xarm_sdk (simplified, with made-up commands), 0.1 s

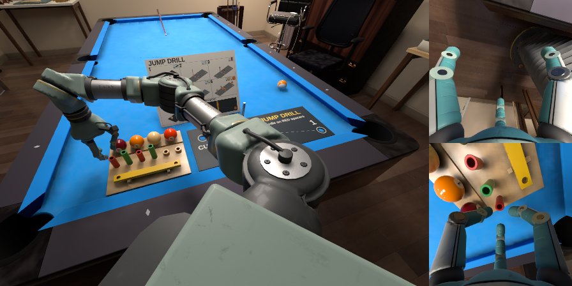R 586 -212 103, 0 0 -100, 20 98 0, 33, tips 0 -25 146, 22 12 146, -21 13 146. L 396 240 225, 0 0 -100, 0 -100 0, 142, tips 0 82 147, 71 -41 147, -71 -41 147. Base. Head -60 47. Camera 66 -69 555, 34 -59 -73, -87 -50 0
right.set_servo_cartesian([585.8, -211.8, 102.9, 179.9, 0.1, 168.3])
right.set_gripper_position(200)
right.move_thumb(0.0, -24.5, 146.2)
right.move_index(21.7, 12.4, 146.1)
right.move_middle(-21.3, 12.6, 146.4)
left.set_servo_cartesian([396.3, 239.7, 225.1, -180.0, 0.1, 0.0])
left.set_gripper_position(850)
left.move_thumb(0.0, 82.0, 146.6)
left.move_index(71.1, -41.0, 146.5)
left.move_middle(-71.1, -41.0, 146.5)
base.move(0.0, 0.0, 0.0)
head.move(-60.2, 47.0)

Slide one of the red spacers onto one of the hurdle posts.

right.set_servo_cartesian([585.5, -212.5, 99.7, 179.9, 0.0, 168.3])
right.move_thumb(0.0, -24.6, 146.2)
right.move_index(21.8, 12.4, 146.1)
right.move_middle(-21.3, 12.7, 146.3)
left.set_servo_cartesian([396.2, 239.6, 225.2, -179.9, 0.0, 0.0])
base.move(0.0, -0.1, 0.0)
